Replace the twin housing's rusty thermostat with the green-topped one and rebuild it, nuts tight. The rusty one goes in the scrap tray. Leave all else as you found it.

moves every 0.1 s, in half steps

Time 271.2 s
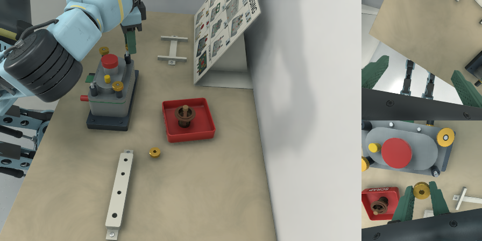C549 R471630428501600499459501591027e447588354 L447612500501600500534500406110e399589552

R475530537499414503500e525522523
R494532513501418502500
R500530500501432502500
R500524500500448500500
R500516500500470500500
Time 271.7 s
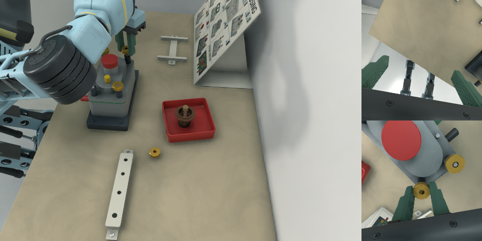C549 R468638432500600500411501545027e452593357 L447612500501600500534500406110e399589552

hold
hold
hold
R498502501500548500500
R498502501500598500500
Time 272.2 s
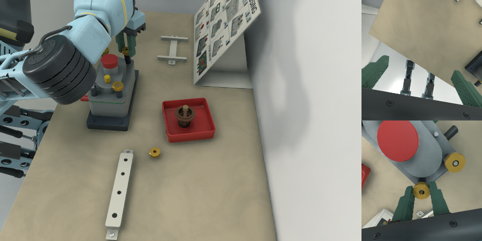C549 R468638432500600500421501561027e451593357 L447612500501600500534500406110e399589552

R496502501503620501500e489482500
R496502501503622501500
R496502501503624501500
R496502501503622501500
R496502501503622501500e487480500
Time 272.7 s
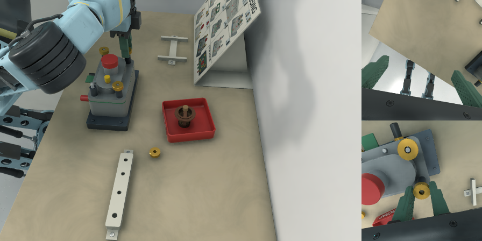C549 R468638432500600499520500598027e448587357 L447612500501600500534500406110e399589552

R496502501503622501500
R497502503503624501500
R497502503503624501500
R497502503503624501500
R497502503504622500500
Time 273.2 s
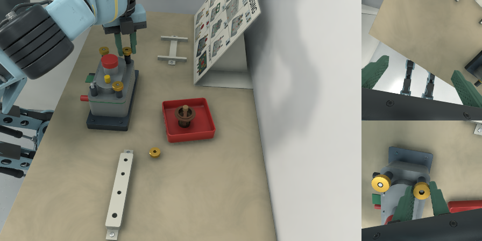C549 R468638432500600499597501525027e443580358 L447612500501600500534500406110e399589552

R497502503502622499500
R495502504502622499500
R495502504502624499500
R495502504503624501500
R495502504503620501500e476472515
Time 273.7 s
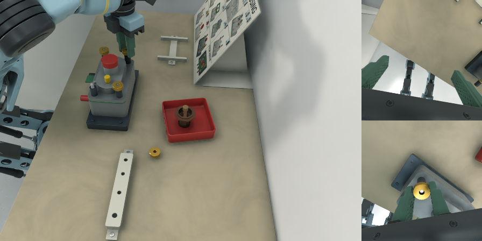C549 R468638432500600500566500425027e437571362 L447612500501600500534500406110e399589552

R495502504503618501500e484484510
R495502504503618501500e495494504
R495502504503618501500e500498500
R495502504503618501500e501500497
R495502504504618501500e501502497
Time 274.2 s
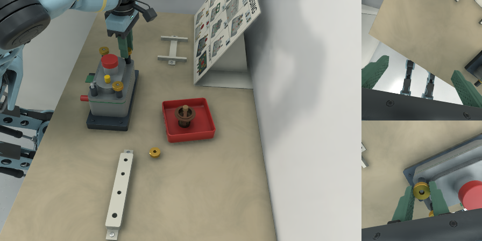C549 R468638432500600499466499406027e435569363 L447612500501600500534500406110e399589552

R495502504504616501500e499502498
R495502504504616501500e499502498
R495502504503618501500e501502497
R495502504503618501500e501502497
R495502504503592501500e501502497
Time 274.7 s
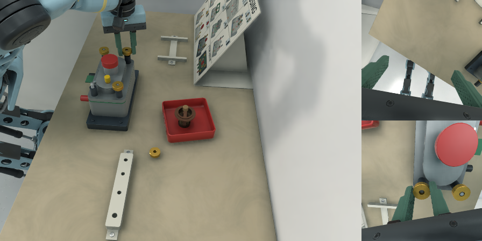C549 R468638432500600499402500482027e435569363 L447612500501600500534500406110e399589552

R495502504502548499500
hold
hold
R495502504502452499510e538546475
R497502503500402500507e553568466
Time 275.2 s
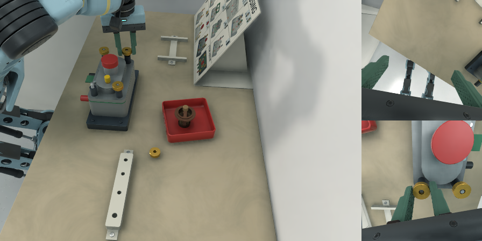C549 R468638432500600500405500469034e437572361 L447612500501600500534500406110e399589552

R496502501501382502500
R500500500500382500500
R500498500500382500500e524534489
R502500499498380501500
R502502499498380501500
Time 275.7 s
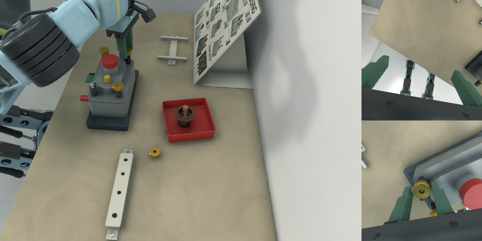C549 R468639432500600500485500401034e445583357 L447612500501600500534500406110e399589552

R500500500498380501500e518528496
R500500500499380498500
R502500499500382500500
R500500500498386501500
R500500500498392501500
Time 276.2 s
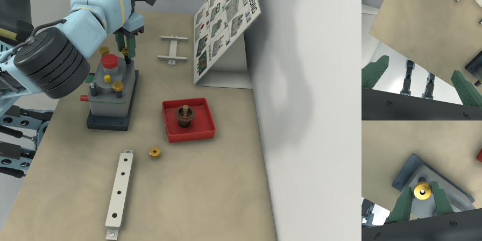C549 R467638432500600500580500440034e449589356 L447612500501600500534500406110e399589552

R500500500497390499500
R500502500497386499500
R500500500498382501500e513522500
R500500500498380501500
R502500499500380500500e513524500
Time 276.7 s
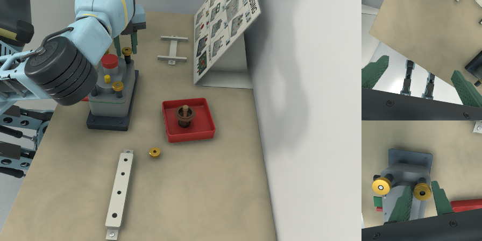C549 R468638432500600500591500542034e452594357 L447612500501600500534500406110e399589552

R500502500500380500500
R499502498498380501500e511522502
R500500500497380499500
R500500500497380499500e511520507
R500500500498380501500
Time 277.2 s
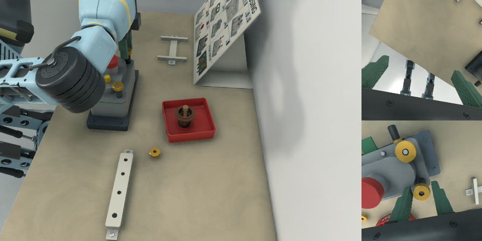C549 R467638432500600500513500599034e455600357 L447612500501600500534500406110e399589552

R500500500498380501500e509520501
R500500500500382500500
R500500500500416500500
R500500500500462500500
hold
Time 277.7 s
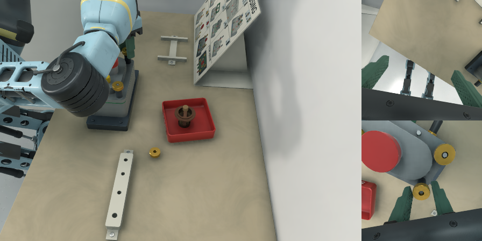C549 R468638432500600500436500576034e456603358 L447612500501600500534500406110e399589552

hold
R502500499500550500466e490480497
R503500497500600500500
R501500497502620499500
R501500497502620499500e490480495
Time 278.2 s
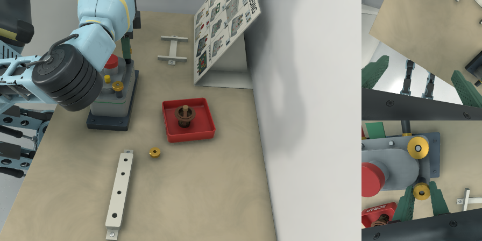C549 R468639432500600500498500600026e454598357 L447612500501600500534500406110e399589552

R499500498502620499500
R500500500502620499500e490482497
R500500500502622499500
R499500498503620501500
R499500498502620499500e488482496
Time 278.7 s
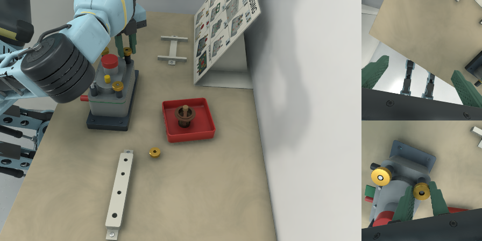C549 R468639432499600500589501545026e451592357 L447612500501600500534500406110e399589552

R499500498502620499500
R499498498502614499500e493490498
R500498500502608499500
R500498500502610499500
R500498500502614499500e487480500
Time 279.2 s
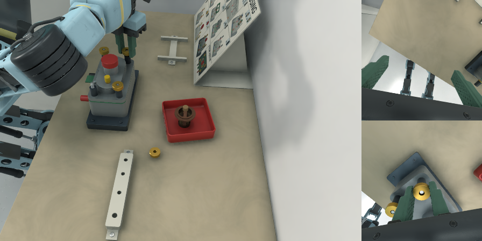C549 R468639432500600500584500445026e448588357 L447612500501600500534500406110e399589552

R499498498502618499500
R500498500502620499500
R500498500502620499500e484476504
R500498500502620499500
R498498501502620499500
